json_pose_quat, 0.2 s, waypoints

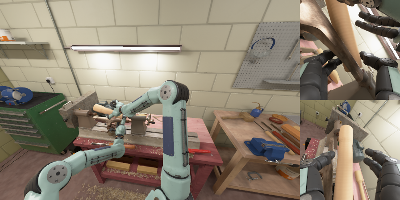R 758 -364 311, 93 10 -36, 29 -81 51, 87, tips 0 -56 177, 15 54 178, -15 54 178. L 683 -421 229, 72 -66 23, -46 -20 86, 49, tips 0 38 176, 15 -38 178, -15 -31 178. Camera 31 -67 794, 59 -65 -49, -74 -67 0
{"right": {"position": [0.758, -0.364, 0.311], "rotation": [0.132, 0.777, 0.281, 0.548], "gripper": 0.087, "thumb": [0.000, -0.056, 0.177], "index": [0.015, 0.054, 0.178], "middle": [-0.015, 0.054, 0.178]}, "left": {"position": [0.683, -0.421, 0.229], "rotation": [0.623, 0.611, 0.108, 0.476], "gripper": 0.049, "thumb": [0.000, 0.038, 0.176], "index": [0.015, -0.038, 0.178], "middle": [-0.015, -0.031, 0.178]}}

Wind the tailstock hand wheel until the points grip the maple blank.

{"right": {"position": [0.743, -0.370, 0.328], "rotation": [0.108, 0.783, 0.284, 0.543], "gripper": 0.088}, "left": {"position": [0.683, -0.422, 0.230], "rotation": [0.626, 0.611, 0.115, 0.472], "gripper": 0.034, "thumb": [0.000, 0.016, 0.170], "index": [0.015, -0.019, 0.174], "middle": [-0.015, -0.014, 0.173]}}
